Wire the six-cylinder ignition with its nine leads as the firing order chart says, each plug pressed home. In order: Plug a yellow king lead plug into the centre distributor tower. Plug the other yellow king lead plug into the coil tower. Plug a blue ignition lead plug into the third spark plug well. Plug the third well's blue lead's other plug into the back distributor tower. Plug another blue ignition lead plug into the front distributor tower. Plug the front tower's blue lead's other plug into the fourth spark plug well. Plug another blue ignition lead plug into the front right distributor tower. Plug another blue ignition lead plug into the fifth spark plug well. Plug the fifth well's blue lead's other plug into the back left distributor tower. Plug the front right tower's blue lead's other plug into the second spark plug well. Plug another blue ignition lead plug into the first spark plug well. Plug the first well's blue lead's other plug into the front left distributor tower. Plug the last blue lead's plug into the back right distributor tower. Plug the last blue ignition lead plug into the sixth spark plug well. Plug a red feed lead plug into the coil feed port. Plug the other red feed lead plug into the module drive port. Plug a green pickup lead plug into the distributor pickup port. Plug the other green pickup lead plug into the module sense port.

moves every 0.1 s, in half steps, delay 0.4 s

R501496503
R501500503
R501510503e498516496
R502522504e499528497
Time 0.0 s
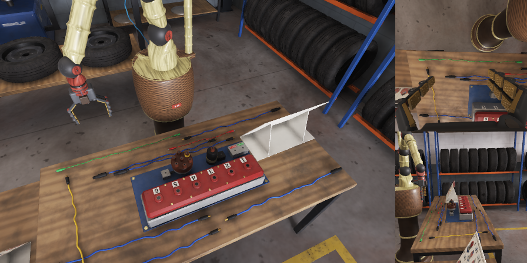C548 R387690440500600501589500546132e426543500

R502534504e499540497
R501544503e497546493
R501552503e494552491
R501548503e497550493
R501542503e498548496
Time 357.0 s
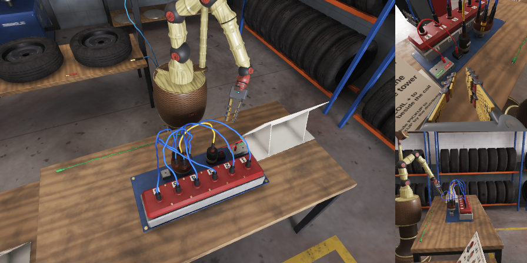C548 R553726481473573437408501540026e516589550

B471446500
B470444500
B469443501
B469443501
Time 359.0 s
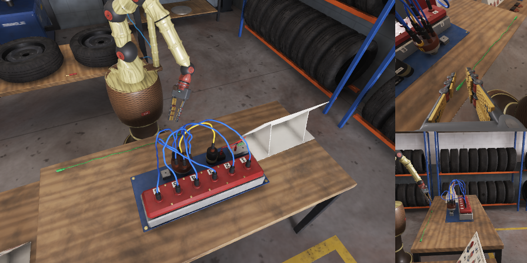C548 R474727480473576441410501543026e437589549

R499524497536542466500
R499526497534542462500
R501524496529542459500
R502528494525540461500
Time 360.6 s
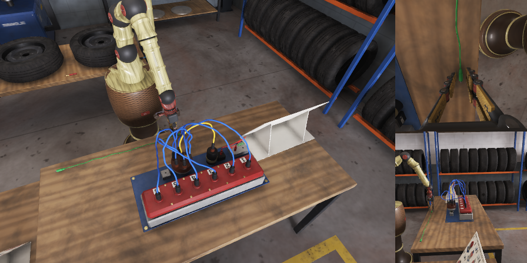C548 R474752477507600503459500591026e434595520

R496506499
R497508498501500498500
R497508498
R497508498499502497500
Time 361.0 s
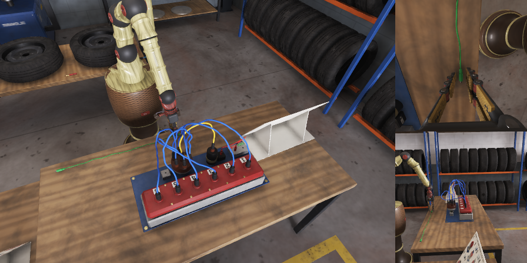C548 R474752477507600503459500591026e434595520

R500508500
R501508503
R503508502
R503506502
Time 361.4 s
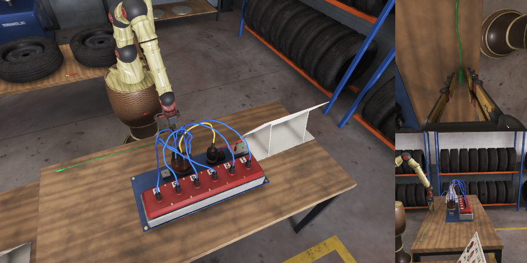C548 R474755477508600504459500591026e435596519

R505506503
R504508505
R502508504
R497496501
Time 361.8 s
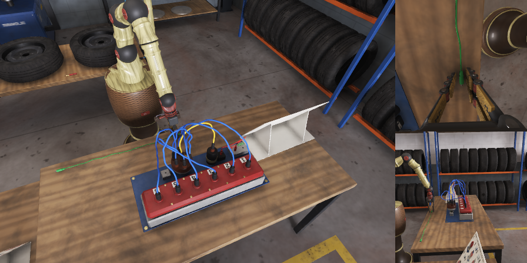C548 R475757477508600503460500592026e436598518

hold
R497498501
R496498502
hold
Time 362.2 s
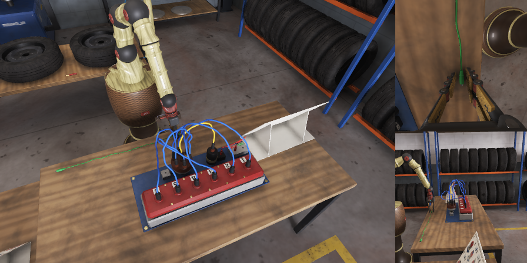C548 R475758477508600503460500592026e437599517

hold
hold
R497496501500500500474
hold
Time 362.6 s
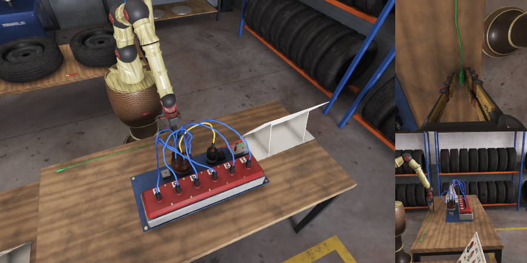C548 R475758477508600503460500592026e437598518

hold
hold
hold
hold
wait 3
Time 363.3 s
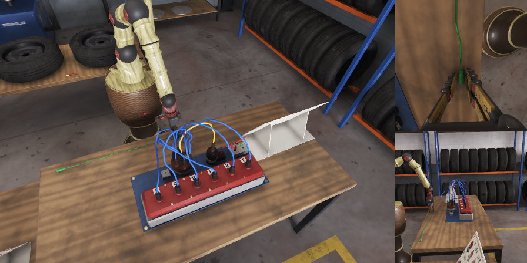C548 R475758477508600503460500592020e437598518

hold
hold
hold
R488474500499498502500
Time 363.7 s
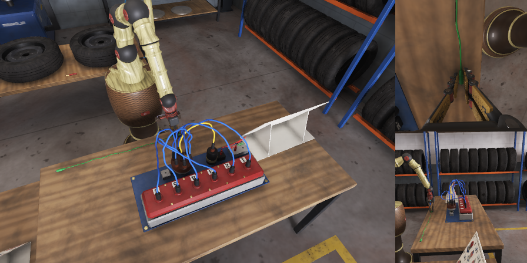C548 R475758477508600503460500592011e437598518

R479452499498494506500
R465434499492486516500
R451432502487478527500
R448440502480474535500
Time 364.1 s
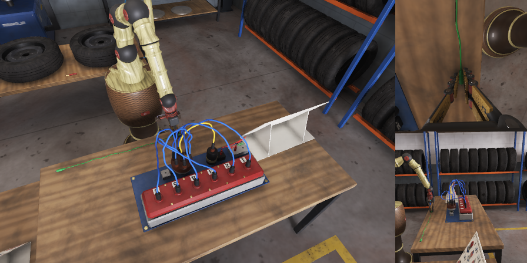C548 R475758477508600503460500592011e437598518

R447452501476470537500
R449460493473468537500
R455462481471466534500
R470468454471464529500
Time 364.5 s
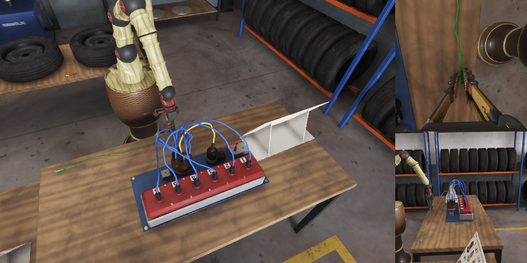C548 R469747477498600499451500587011e433591525

R485478435472462525500
R498496430471464522500
R507512438470468521500
R510522447468470520500
